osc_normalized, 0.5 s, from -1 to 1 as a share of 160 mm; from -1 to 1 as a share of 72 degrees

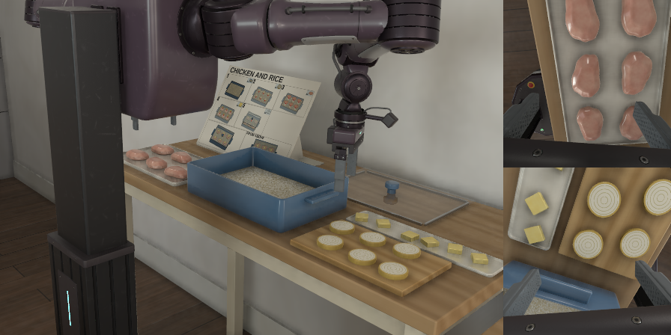R 372 -273 139, 0 0 -100, -91 -42 0, 110. L 323 398 140, 1 0 -100, 98 -18 1, 110. Base. Camera -621 -1003 560, 66 68 -31, 73 -69 2

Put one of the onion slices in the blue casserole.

[-0.010, -0.006, -0.201, 0.000, 0.000, 0.000, -0.35, 0.000, 0.000, 0.000, 0.000, 0.000, 0.000, -1.00, 0.000, 0.000, 0.000]
